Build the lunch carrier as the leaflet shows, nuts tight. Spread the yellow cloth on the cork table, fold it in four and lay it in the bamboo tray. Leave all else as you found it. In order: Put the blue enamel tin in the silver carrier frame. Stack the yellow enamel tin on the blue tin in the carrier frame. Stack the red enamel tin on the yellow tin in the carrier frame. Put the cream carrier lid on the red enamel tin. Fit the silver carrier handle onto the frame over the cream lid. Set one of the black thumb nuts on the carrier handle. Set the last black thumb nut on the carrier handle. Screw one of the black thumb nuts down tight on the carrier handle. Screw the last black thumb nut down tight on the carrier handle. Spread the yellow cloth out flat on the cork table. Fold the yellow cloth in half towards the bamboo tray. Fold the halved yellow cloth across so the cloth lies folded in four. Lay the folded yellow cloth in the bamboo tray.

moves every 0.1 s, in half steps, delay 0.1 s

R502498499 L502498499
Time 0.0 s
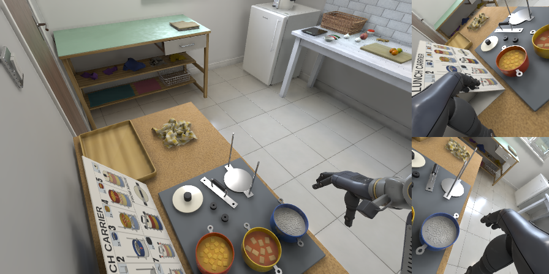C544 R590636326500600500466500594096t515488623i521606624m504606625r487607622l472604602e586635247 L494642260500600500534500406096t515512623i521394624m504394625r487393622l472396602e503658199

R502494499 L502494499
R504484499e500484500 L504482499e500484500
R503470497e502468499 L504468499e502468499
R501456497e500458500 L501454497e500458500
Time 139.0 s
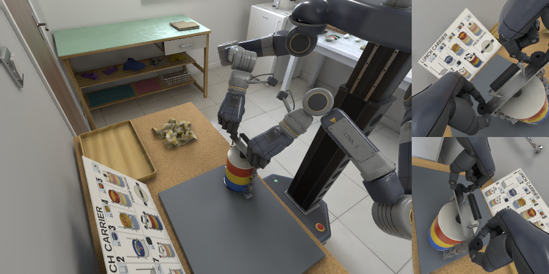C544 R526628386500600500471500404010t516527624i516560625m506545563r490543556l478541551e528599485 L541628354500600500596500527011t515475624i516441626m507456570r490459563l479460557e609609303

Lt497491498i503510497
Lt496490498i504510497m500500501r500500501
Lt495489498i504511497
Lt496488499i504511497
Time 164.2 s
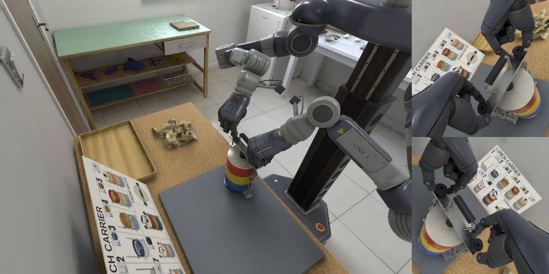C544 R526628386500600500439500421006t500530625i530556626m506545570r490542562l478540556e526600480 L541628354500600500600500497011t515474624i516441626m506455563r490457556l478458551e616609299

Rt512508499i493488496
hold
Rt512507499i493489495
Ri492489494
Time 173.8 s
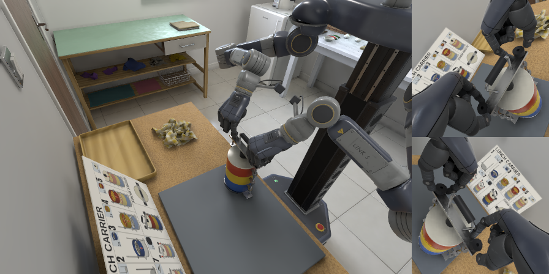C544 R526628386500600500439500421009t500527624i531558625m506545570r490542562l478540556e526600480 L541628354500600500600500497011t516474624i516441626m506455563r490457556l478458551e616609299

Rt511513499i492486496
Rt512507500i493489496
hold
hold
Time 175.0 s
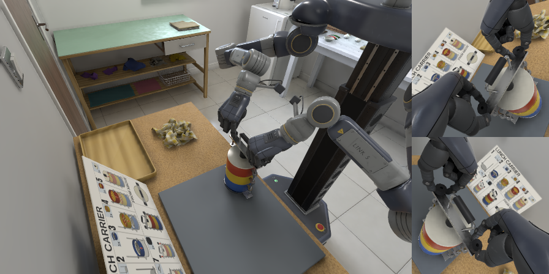C544 R526628386500600500439500421004t505531625i526556626m506545570r490542562l478540556e526600480 L541628354500600500600500497011t516474624i516441626m506455563r490457556l478458551e616609299

Rt496499499i502500499
Rt495497500i503502500
Rt499495500i500504500
Rt505493500i494506500
Rt511493500i489506500
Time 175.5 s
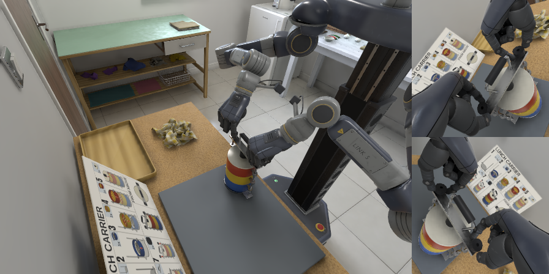C544 R526628386500600500439500421007t501529624i529557625m506545570r490542562l478540556e526600480 L541628354500600500600500497011t516474624i516441626m506455563r490457556l478458551e616609299

Rt512495500i489504500
Rt500502500i501501500m500500501
Rt503503500i497504500m500499504r500500502l500500501
Rt503503500i497505500l501500502
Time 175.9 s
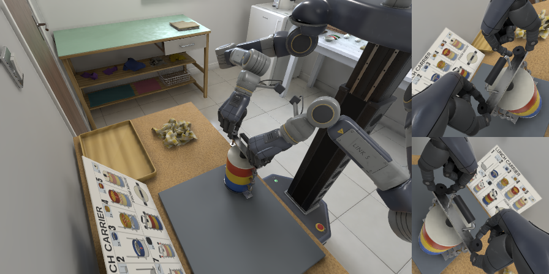C544 R526628386500600500439500421016t512522624i518563625m506545570r490542562l478540556e526600480 L541628354500600500600500497011t516474624i516441626m506455563r490457556l478458551e616609299

Rr500500502
R504500499r500499501
Rt502502500i499500500r500499501l500499501
R504500501r500499501
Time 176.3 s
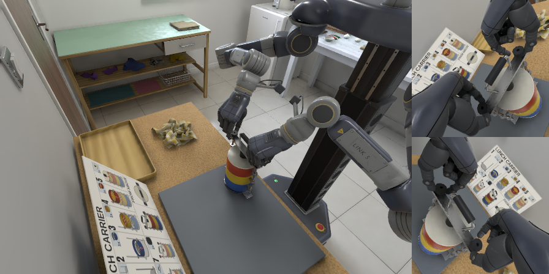C544 R526628386500600500439500421016t515524624i515568625m507544574r490542564l478540558e526600480 L541628354500600500600500497011t516474624i516441626m506455563r490457556l478458551e616609299

R504498501
Rr500499501l501499501
hold
Ri500497500
Rt500501500i500495500
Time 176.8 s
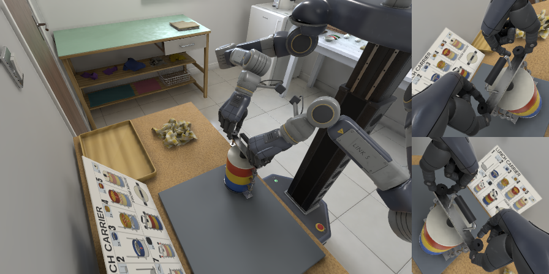C544 R527628386500600500439500421015t515525625i515568625m507544574r490540566l479539560e526601480 L541628354500600500600500497011t516474624i516441626m506455563r490457556l478458551e616609299

hold
Ri501495500
Ri501495500
Ri501495500
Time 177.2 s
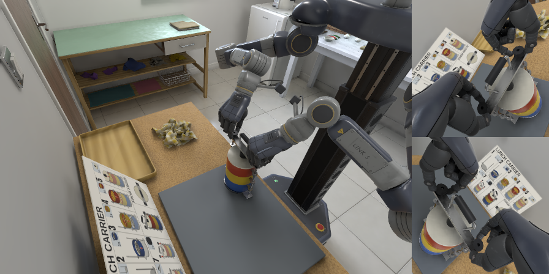C544 R527628386500600500439500421013t515525625i516562625m507544574r490540566l479539560e526600480 L541628354500600500600500497011t516474624i516441626m506455563r490457556l478458551e616609299

Ri500495500
Rt500506499i500496499
Rt501511498i501492497m500500497r500500498l500501498
Rt501516496i502488495r500500497l501500497
Rt501514496m500500497
Rt501515496i502487496m500500497r500500497l501500497
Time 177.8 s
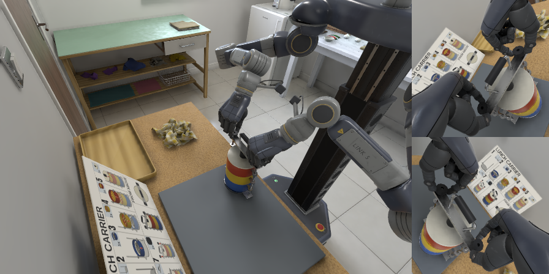C544 R527628386500600500439500421010t515526625i516560625m507544573r490540565l479539559e526600480 L541628354500600500600500497011t516474624i516441626m506455563r490457556l478458551e616609299

Rm500500497r500500497
Rm500500497l500500497
Rm500500497r500500497l500500498
hold
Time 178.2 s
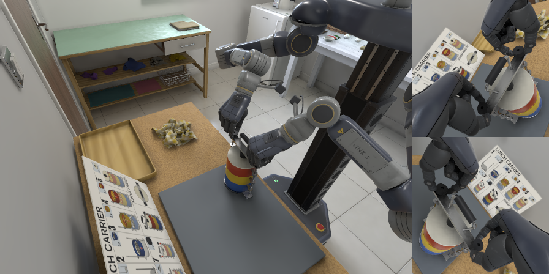C544 R527628386500600500439500421010t515527624i516560626m507544569r490540561l479539555e526601480 L541628354500600500600500497011t516474624i516441626m506455563r490457556l478458551e616609299

Rm500500497r500501497l500501498
hold
Rm500500497
hold
Rm500501498r500501499l500501499
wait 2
Rt501508498i502492497m500499501r500499501l500499501
Rt500497500i500504500m500499503r500499502l500499502
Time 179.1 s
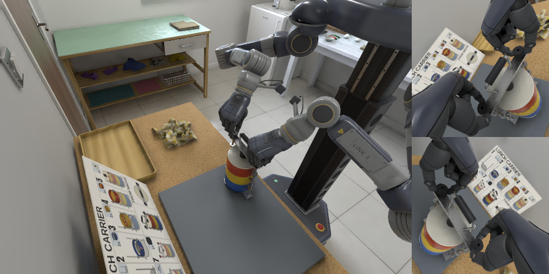C544 R527628386500600500439500421010t515527624i516560626m507545563r490542557l478541551e526601480 L541628354500600500600500497011t516474624i516441626m506455563r490457556l478458551e616609299

Rt499495500i501505500r500499503l501499503
Rt494497500i505503500m500500503r500500503
Rt489501500i511499500m500500502r500500503l501500502
Rt486506500i513494500m500500502l500500502
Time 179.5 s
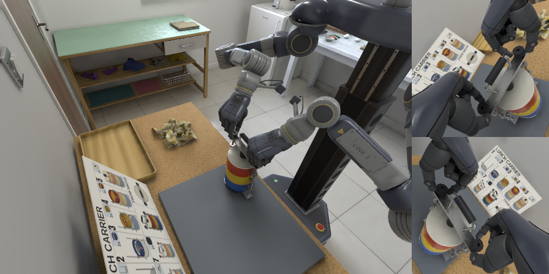C544 R527628386500600500439500421016t512523624i519563626m507544567r491540560l479540554e526601480 L541628354500600500600500497011t516474624i516441626m506455563r490457556l478458551e616609299

Rt490508500i510493500m500500502
Rt498509500i502491499r500500501
Rt506512499i495488497
Rt511513498i492486495m500500501r500500501l500500501
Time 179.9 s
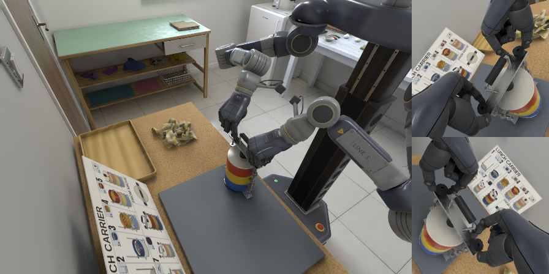C544 R527628386500600500439500421003t501531625i530555625m507544569r491540562l479540556e526600480 L541628354500600500600500497011t516474624i516441626m506455563r490457556l478458551e616609299

Rt512508499i493490496
Rm500500501
Rt512508499i494490496r500500501
Rt512510498i495490496
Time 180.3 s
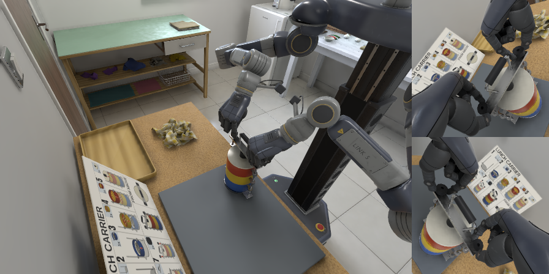C544 R527628386500600500439500421004t504531625i526555626m507544570r491541563l478540557e526600480 L541628354500600500600500497011t516474624i516441626m506455563r490457556l478458551e616609299

Rt512511497i494490495
Rt512512497i494489495
Rt512513496m500500501
Rt511514496i496487495
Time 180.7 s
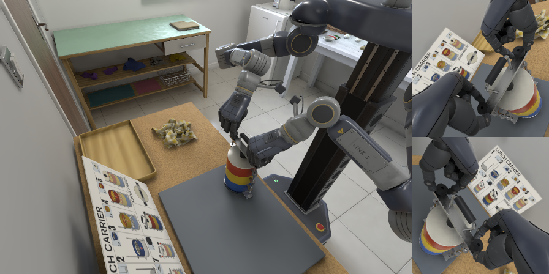C544 R527628386500600500439500421008t509528625i521558626m507544570r491540563l478540557e526600480 L541628354500600500600500497011t516474624i516441626m506455563r490457556l478458551e616609299

hold
Rt504500500i497501500
Rt502497500i499504500
Rt501496499i500505499
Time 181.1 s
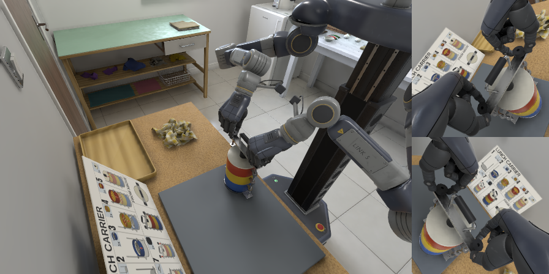C544 R527628386500600500439500421012t514525625i515560626m507544571r491540563l478540557e526601480 L541628354500600500600500497011t516474624i516441626m506455563r490457556l478458551e616609299

Rt497498499i504503499l501500501
Rt491501500i509500500
Rt487505500i513496501
Rt487507500i512493500
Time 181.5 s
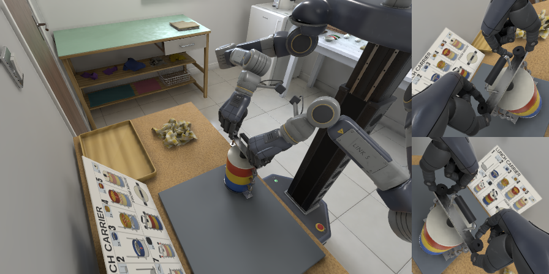C544 R527628386500600500439500421016t512523624i519564625m507544571r491540563l479540557e526601480 L541628354500600500600500497011t516474624i516441626m506455563r490457556l478458551e616609299

Rt494508499i505492499
Rt503511500i497489498
Rt510513499i492486496
Rt513509500
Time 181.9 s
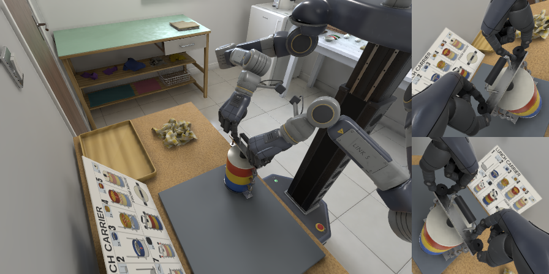C544 R527628386500600500439500421002t502532625i529555625m507544571r491540564l479540558e526600480 L541628354500600500600500497011t516474624i516441626m506455563r490457556l478458551e616609299

Ri494490496
Rt512509499
Rt512509498i494490495
Rt512510497i494489495
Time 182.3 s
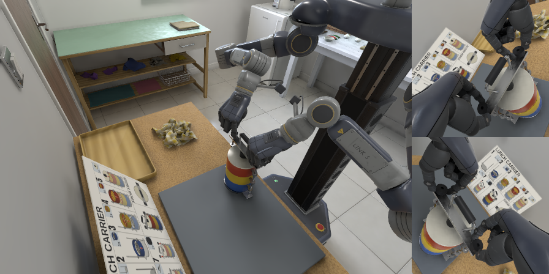C544 R527628386500600500439500421004t504531625i526555626m507544571r491540564l479540558e526600480 L541628354500600500600500497011t516474624i516441626m506455563r490457556l478458551e616609299

Rt513511497
Rt513512496i495488495
Rt512514496
Rt511515496i496487495
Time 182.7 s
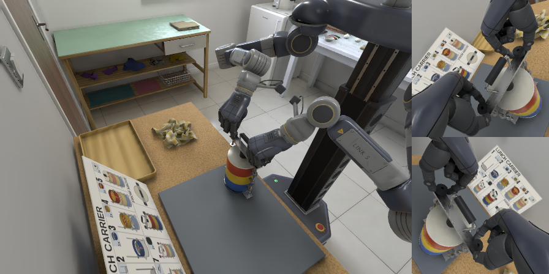C544 R527628385500600500439500421008t508528625i521558626m507544571r491540564l479540558e526600480 L541628354500600500600500497011t516474624i516441626m506455563r490457556l478458551e616609299

Rt505501500i496501500
Rt503498499i498503499
Rt502496499i500504499
Rt500497499i502503499
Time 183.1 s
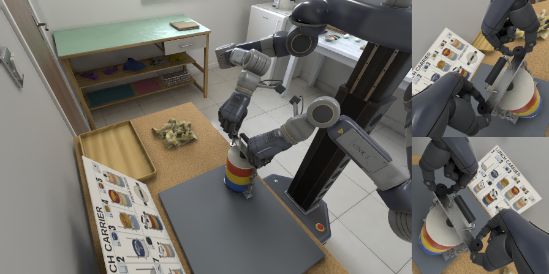C544 R527628386500600500439500421012t513525625i515561626m507544571r491540564l479540558e526601480 L541628354500600500600500497011t516474624i516441626m506455563r490457556l478458551e616609299

Rt494499500i507501500
Rt488503500i512497500
Rt486507500i513494500
Rt491508500i508492500
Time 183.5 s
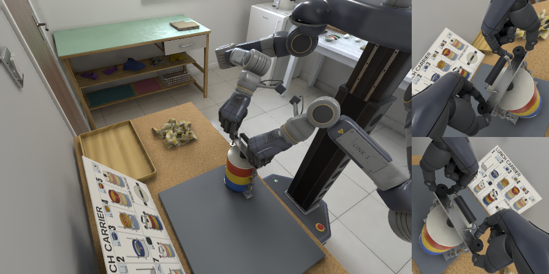C544 R527628386500600500439500421014t506524624i525562625m507544571r491540564l479540558e526601480 L541628354500600500600500497011t516474624i516441626m506455563r490457556l478458551e616609299

Rt500510500i501491499
Rt508513499i494487497
Rt511514498i492486495
Rt512509499i493489496
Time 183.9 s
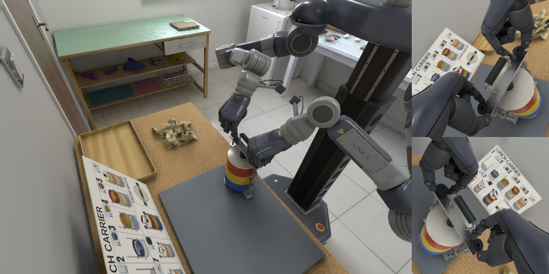C544 R527628386500600500439500421002t502532624i529554625m507544571r491540564l479540558e526600480 L541628354500600500600500497011t516474624i516441626m506455563r490457556l478458551e616609299

Rt512508499
Rt513509499
Rt513510498i494489495
Rt512511497i493489495
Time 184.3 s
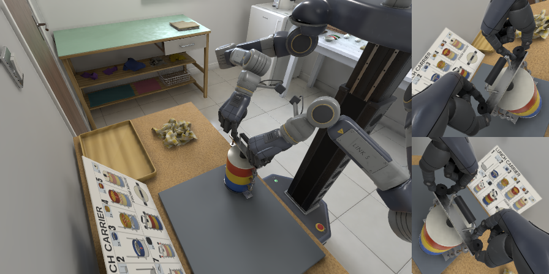C544 R527628386500600500439500421005t505530625i527555626m507544571r491540564l479540558e526600480 L541628354500600500600500497011t516474624i516441626m506455563r490457556l478458551e616609299

Rt512512496i493489494
Rt511514496i494488495
Rt510515496
hold
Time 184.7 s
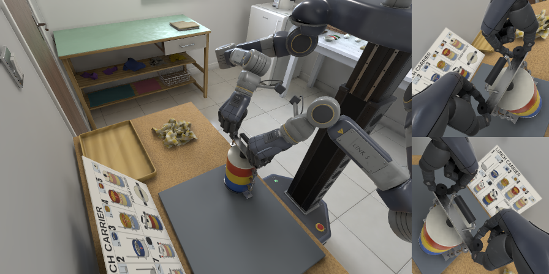C544 R527628386500600500439500421009t512527625i519559626m507544571r491540564l479540558e526601480 L541628354500600500600500497011t516474624i516441626m506455563r490457556l478458551e616609299

Rt502499499i498501499
Rt501496499i499504499
Rt500496500i500504500
Rt495498500i504503500
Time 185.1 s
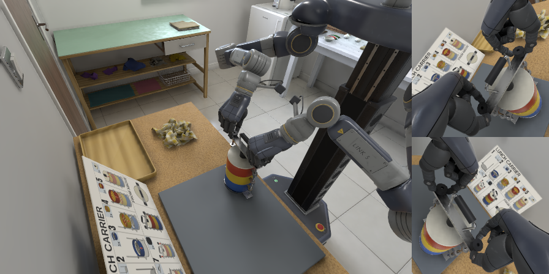C544 R527628386500600500439500421013t515524624i516562625m507544571r491540564l479540558e526601480 L541628354500600500600500497011t516474624i516441626m506455563r490457556l478458551e616609299

Rt490501500i510499500
Rt486505500i513495500
Rt488507500i511493500
Rt496509500i503492499
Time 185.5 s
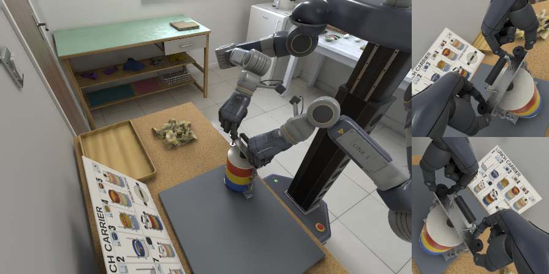C544 R527628386500600500439500421014t506524625i526562626m507544571r491540564l479540558e526601480 L541628354500600500600500497011t516474624i516441626m506455563r490457556l478458551e616609299

Rt505512499i496489497
Rt511514499i492486496
Rt513509499i494489497
Ri494490497
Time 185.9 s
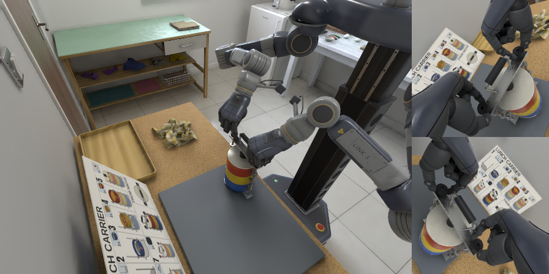C544 R527628386500600500439500421001t502533625i528554625m507544571r491540564l479540558e526600480 L541628354500600500600500497011t516474624i516441626m506455563r490457556l478458551e616609299

hold
Ri494490495
Rt511510498
hold
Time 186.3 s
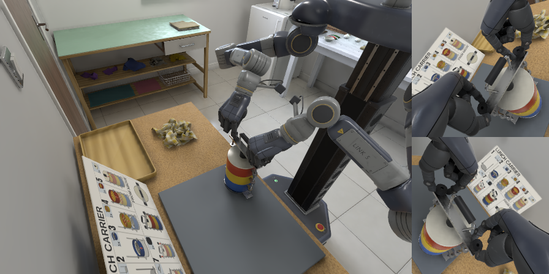C544 R527628386500600500439500421004t505530625i526555626m507544571r491540564l479540558e526600480 L541628354500600500600500497011t516474624i516441626m506455563r490457556l478458551e616609299

Rt511511497i495489495
hold
Rt510512497i496489495
Rt500500499i499501500
